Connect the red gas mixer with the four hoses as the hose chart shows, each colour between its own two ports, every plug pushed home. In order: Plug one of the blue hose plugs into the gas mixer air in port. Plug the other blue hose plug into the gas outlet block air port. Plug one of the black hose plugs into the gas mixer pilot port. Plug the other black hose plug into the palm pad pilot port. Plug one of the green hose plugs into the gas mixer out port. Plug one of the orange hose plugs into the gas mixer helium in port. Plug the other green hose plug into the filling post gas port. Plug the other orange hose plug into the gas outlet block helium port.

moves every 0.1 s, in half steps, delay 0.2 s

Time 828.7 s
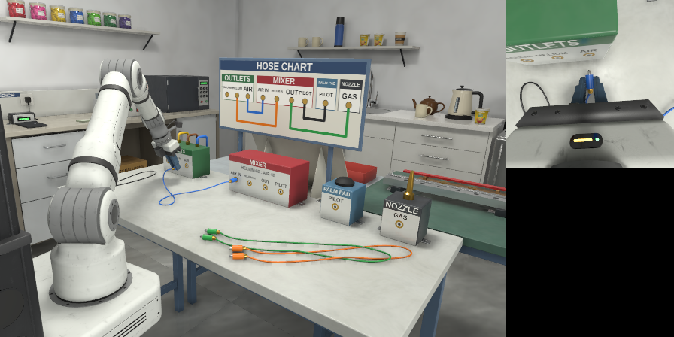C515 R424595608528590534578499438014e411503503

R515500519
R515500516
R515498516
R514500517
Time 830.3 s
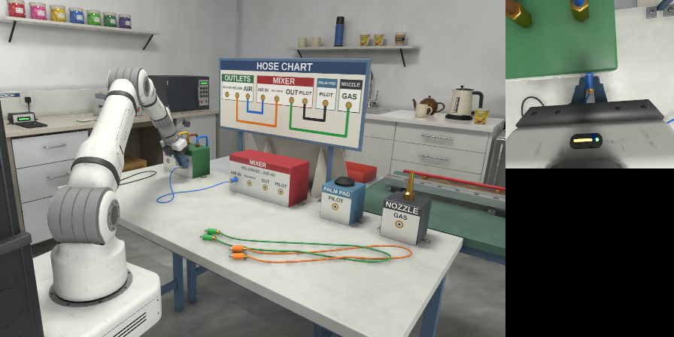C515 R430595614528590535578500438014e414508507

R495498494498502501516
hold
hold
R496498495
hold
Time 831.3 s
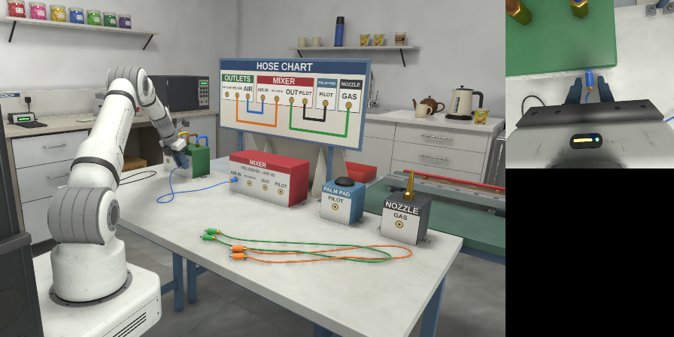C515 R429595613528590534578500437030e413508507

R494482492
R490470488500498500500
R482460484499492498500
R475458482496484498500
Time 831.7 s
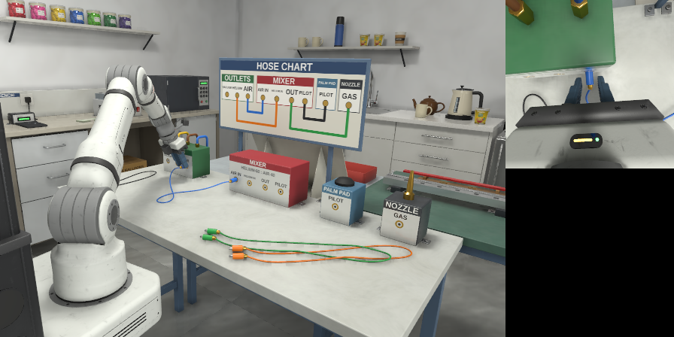C515 R429593612528590534578500437030e413507506

R465466482493472495500
R459478482491460495500
R453492484491450492500
R452500485491444492500
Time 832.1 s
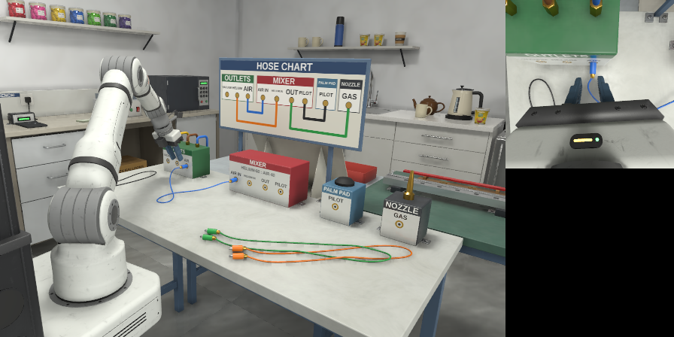C515 R423585609525590535586496449030e411502501

R450502487492442491500
R449502488492442491500
R449502488494442489500
R450500487495440491500
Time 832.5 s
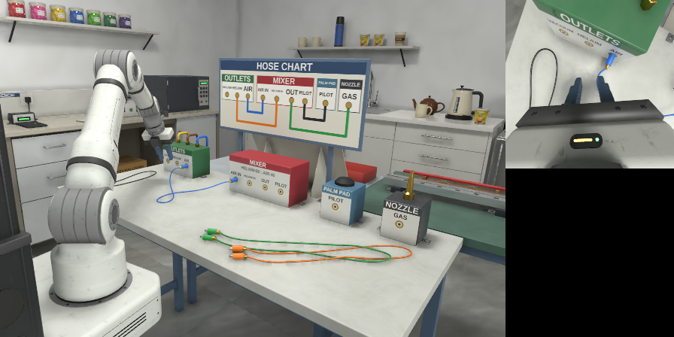C515 R413585606516591538598488486030e409498498

R450500487497440490500
R450502487500440490500
R447502486501442489500
R450500487501442489500
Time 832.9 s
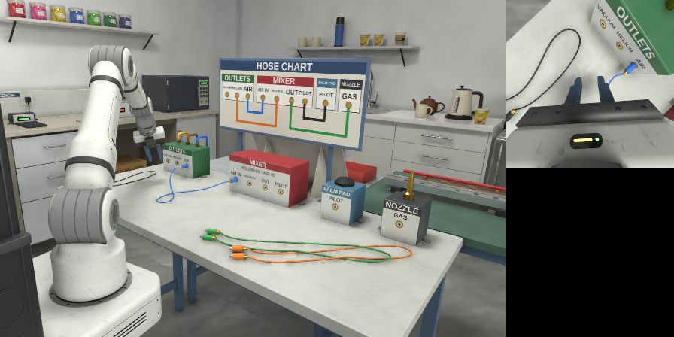C515 R403585603507592540594481527030e407496495

R450500487503442487500
R450502487500442487500
R450502484497442487500
R453502484491444486500
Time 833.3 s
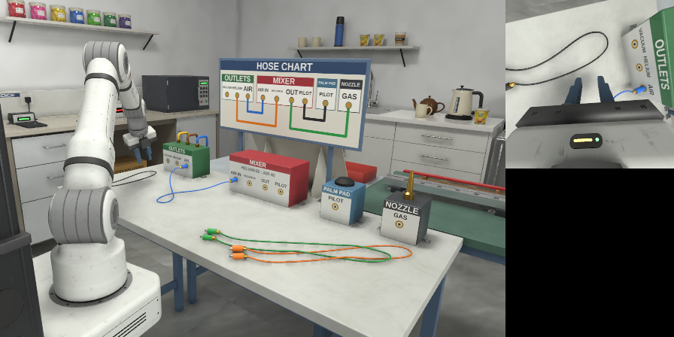C515 R393586600498591542574473562030e405493492

R455504483486444486500
R455502483483444486500
R455504480481444490500
R457504479480444491500
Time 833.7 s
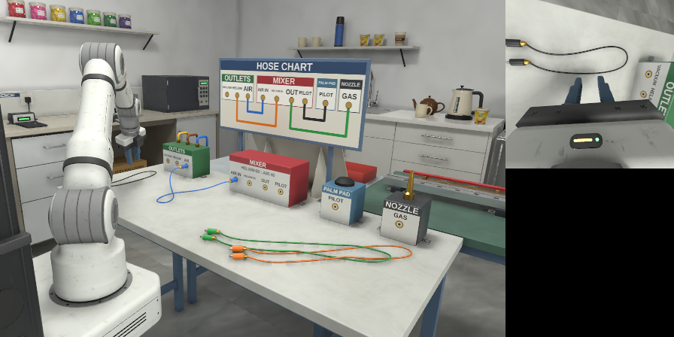C515 R383586597492594533541473587030e403494493

R455504480481444492500
R455504480481444495500
R455502480482444500500
R456502481483442501500
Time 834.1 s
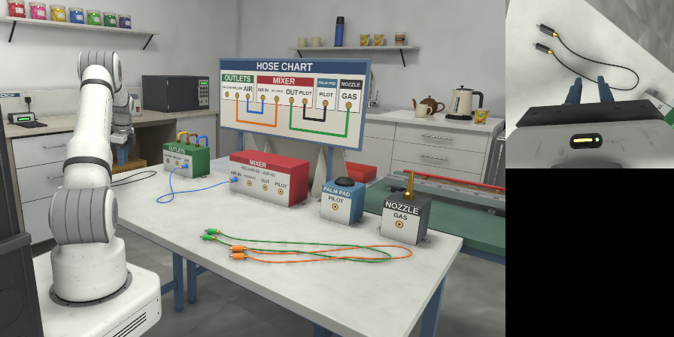C515 R374587593489598516502484599030e399499497

R456502481484442503500
R458500480483442504500
R457500479482444507500
R455502480483444511500
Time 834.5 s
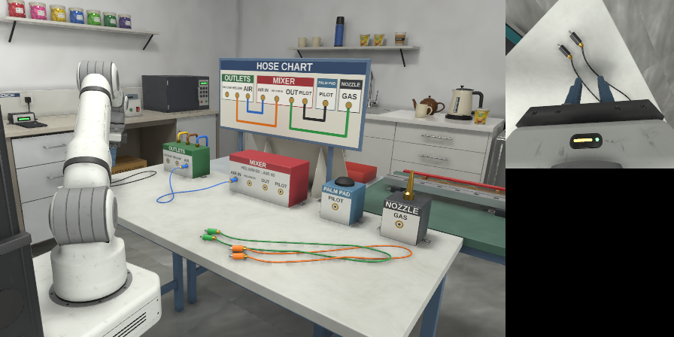C515 R365587589485599498463496593030e396505502

R455504480485446513500
R461508480486450514500
R465518479489460512500
R471528480492470509500
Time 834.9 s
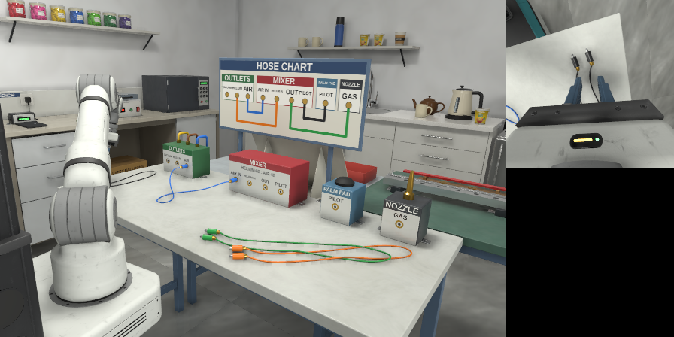C515 R356588585482597481430502572030e391514508

R479532484495482507500
R487532487498492504500
R495522494
R497510497
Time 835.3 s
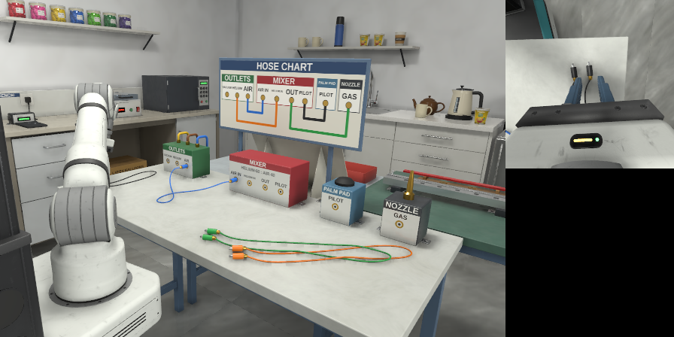C515 R351594582481594472418501557030e388520511

R499504498
hold
hold
hold
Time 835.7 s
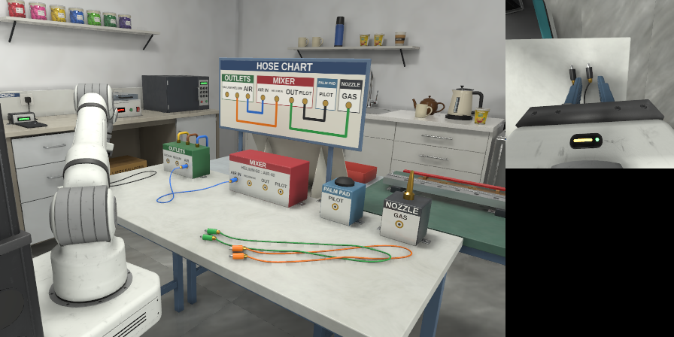C515 R350596581481594472418500557030e388520510

hold
R500500500
R499504498
R498514494500498500500
R495524491
R494532489500496500500
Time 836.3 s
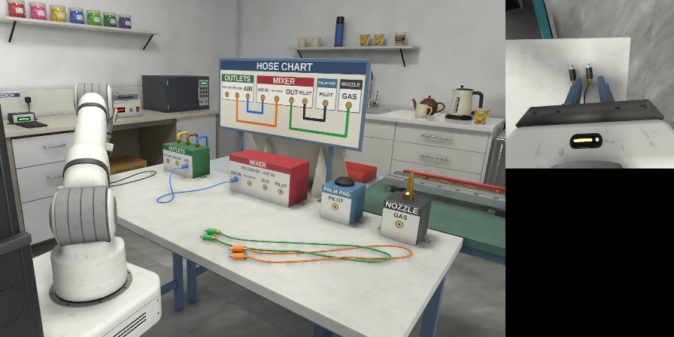C515 R350597581481594472418500557030e388520510

R493534488
R494530489
R495522494
R497514497
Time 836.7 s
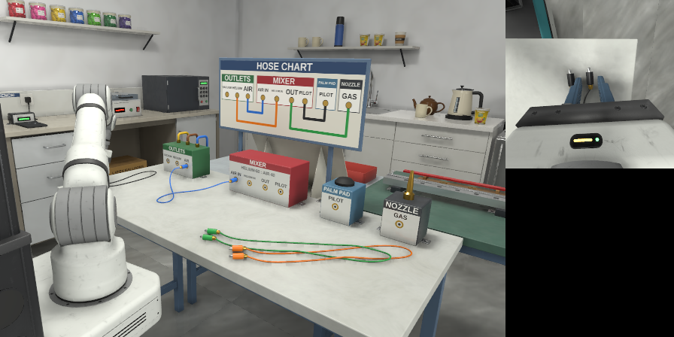C515 R349603578482594472417500555030e387520510

hold
R499502498
hold
R500500500500500500470
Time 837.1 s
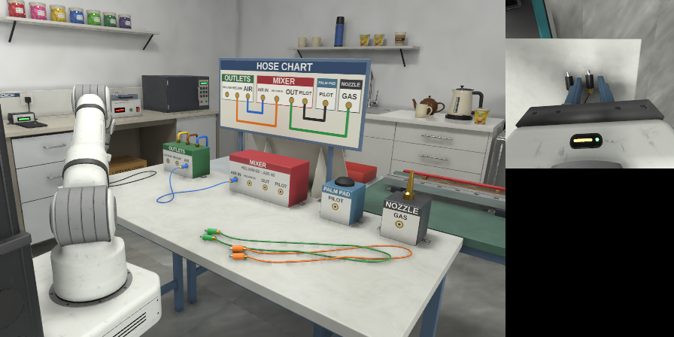C515 R348605578482594472416500555030e386521510

hold
hold
hold
hold
hold
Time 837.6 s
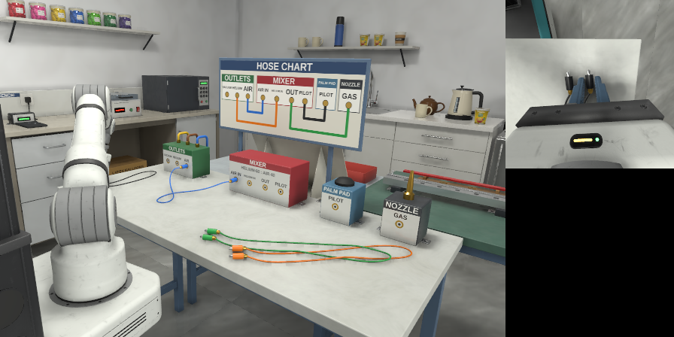C515 R348606578482594472416500555015e386521510

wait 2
R499496498
R502492499
R503478497500502500500
R510462497499506498500
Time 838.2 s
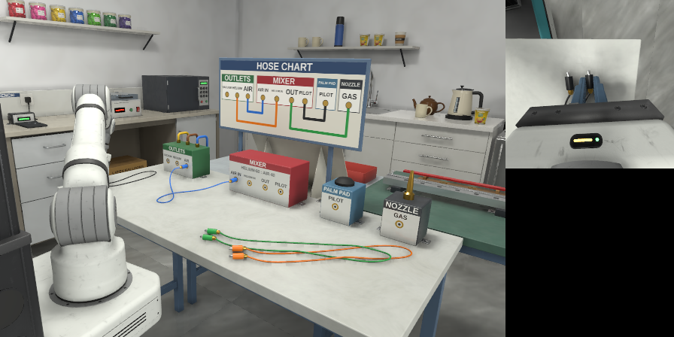C515 R348605578482594472417500555014e386521510

R524440491501514494500
R543426486500524490500
R562416478501534486500
R577418473502542483500
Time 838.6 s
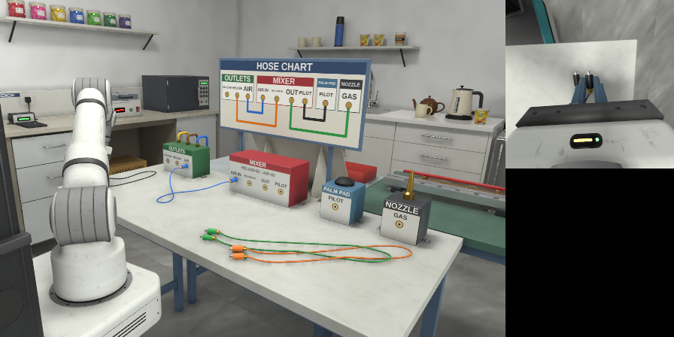C515 R352596577482595473420502561014e388516508

R587434470506548482500
R592454471510552481500
R592476471514554483500
R592488471519556485500
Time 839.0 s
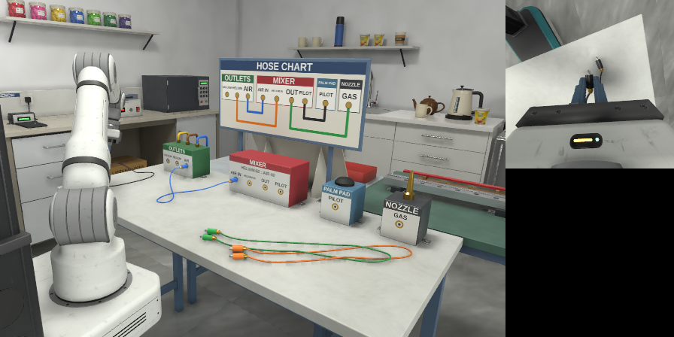C515 R367582571485597481443507582014e396500497

R594496472520556486500
R595496474522556489500
R594498472524556491500
R592496471523556494500
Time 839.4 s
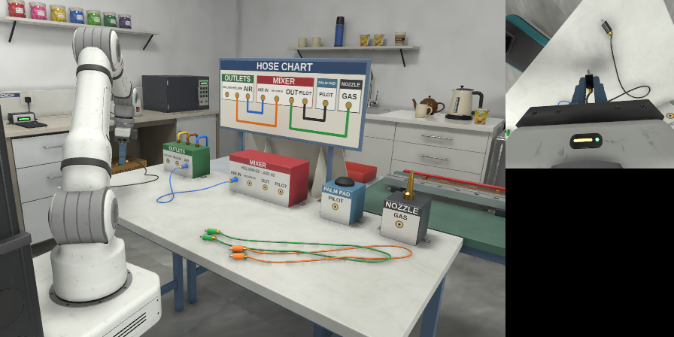C515 R386580565491600499480499598014e404486483

R594496472526556497500
R594496472526554500500
R595496471525554503500
R595496471525554505500
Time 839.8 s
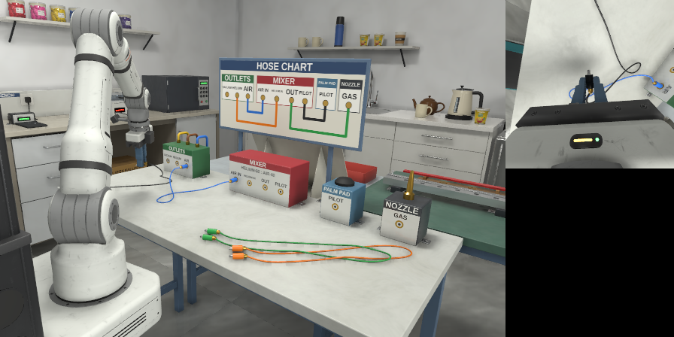C515 R406579560497598519519482597014e411478469

R595496471522554508500
R597496467519556510500
R599496463510556512500
R602498460503556513500
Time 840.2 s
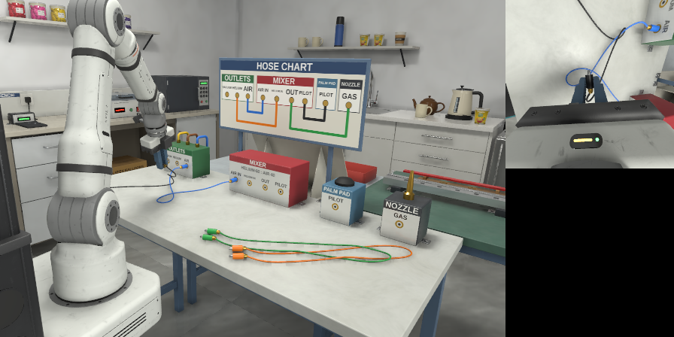C515 R425578554503594535554469578014e416473457

R604498459496558514500
R604500459494560515500
R604498459496560514500
R605498458496560511500
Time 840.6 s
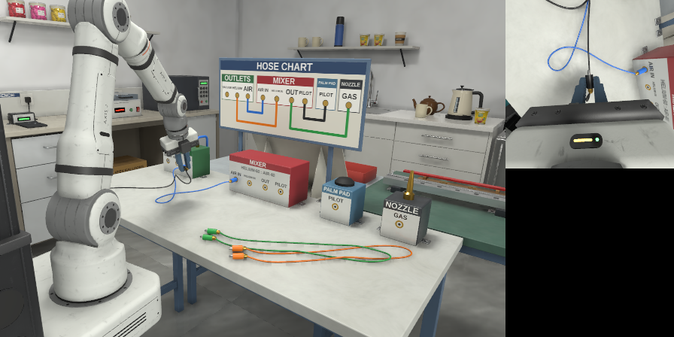C515 R445578546508593535583475549014e420472451

R605498458496560511500
R605500458496560511500
R604500459498560510500
R604504459499560508500
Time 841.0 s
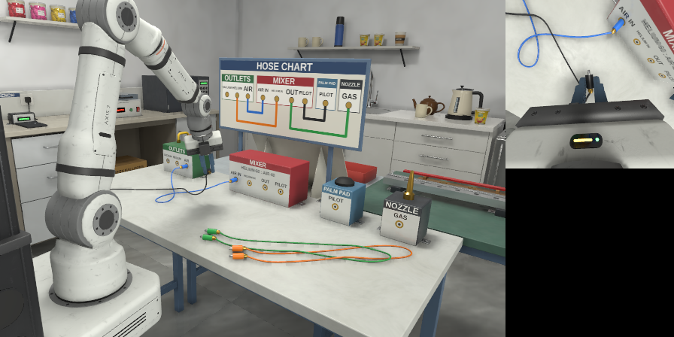C515 R467578537512595529598484511014e424472450

R604514459504560507500
R605528461506558508500
R600544467511554507500
R593554478514550504500
